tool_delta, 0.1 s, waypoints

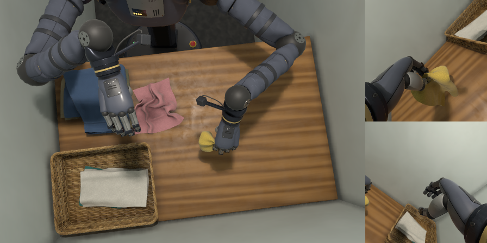R -126 687 69, 14 87 -48, 24 -50 -83, 40, tips 15 19 124, 21 74 126, 4 74 126, -12 75 122, -27 76 109. L 126 937 21, -1 99 -10, 16 11 98, 1, tips 17 -46 122, 22 -62 126, 4 -61 126, -12 -55 122, -28 -56 109. Base. Camera 1169, 0 100 10, 100 0 0

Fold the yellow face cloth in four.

R500501501500500500501t500499500i500500500m500500500l501500500 L501444506500500500499t505466478i497527488m501512495r500500500l500499500 B500500500
